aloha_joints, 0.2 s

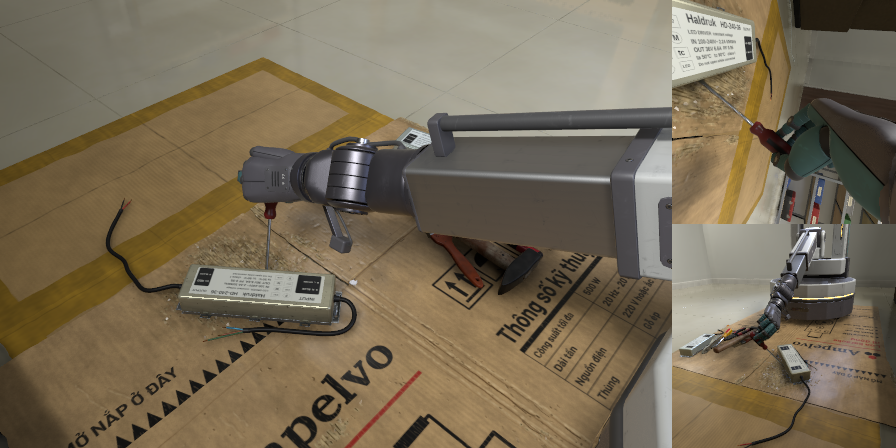R joints -6 67 174 -50 -6 -12, 841 40 139, 61 -54 -59, 68 73 4, 16, tips 14 32 122, 25 64 123, 2 63 122, -8 29 64, -17 31 57. Torso joints 10. Camera 325 434 655, 51 -53 -68, -72 -69 0
[-0.100, 1.174, 0.174, -0.878, -0.106, -0.215, 0.17, 0.014, 0.032, 0.122, 0.025, 0.064, 0.123, 0.002, 0.063, 0.122, -0.008, 0.029, 0.064, -0.017, 0.031, 0.057, 0.010]

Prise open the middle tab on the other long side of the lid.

[-0.073, 1.158, 0.169, -0.831, 0.012, -0.274, 0.01, 0.024, 0.078, 0.092, 0.019, 0.036, 0.112, 0.005, 0.045, 0.113, -0.008, 0.029, 0.063, -0.016, 0.031, 0.057, 0.010]
